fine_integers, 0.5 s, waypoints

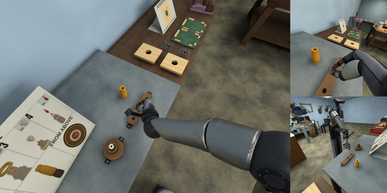R 538 -401 119, 59 0 -81, 1 -100 0, 1, tips 13 29 105, 13 49 106, 6 37 56, -8 35 49. Base. Camera 401 -162 689, 21 -45 -87, -88 -48 4
53842,-40098,11901,-29839,-75,-9732,131,1299,2912,10451,1319,4885,10568,578,3722,5553,-807,3524,4900,0,0,0

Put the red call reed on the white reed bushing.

52645,-25693,12572,-29846,-84,-9657,0,1399,3960,10097,1520,3732,10112,579,3724,5316,-906,3592,4729,-4,-2,-1
